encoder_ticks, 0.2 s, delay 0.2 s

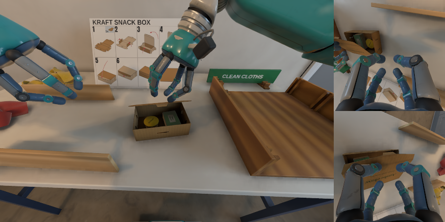R joints 56 21 -46 93 81 -88 16, 399 12 930, -22 46 -86, 62 75 23, 41, tips 0 -28 123, 26 0 123, 0 26 123, -26 0 123. L joints 41 67 -41 133 79 -73 28, 360 202 952, 14 -40 -90, -74 56 -37, 26, tips 0 20 123, 19 0 123, 0 -19 123, -20 0 123. Torso joints 466. Base. Head 0 40. Camera 161 0 1068, 76 0 -64, 0 -100 0
2686,2291,1519,3106,2964,1041,2225,41,0,-28,123,26,0,123,0,26,123,-26,0,123,2517,2814,1576,3559,2952,1221,2366,26,0,20,123,19,0,123,0,-19,123,-20,0,123,466,0,0,2048,2048,2504

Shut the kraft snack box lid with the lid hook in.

2603,2289,1468,3172,2880,1125,2175,48,0,-31,123,29,0,123,0,30,123,-29,0,123,2517,2814,1576,3559,2952,1221,2366,26,0,20,123,20,0,123,0,-20,123,-20,0,123,466,0,0,2048,2048,2504
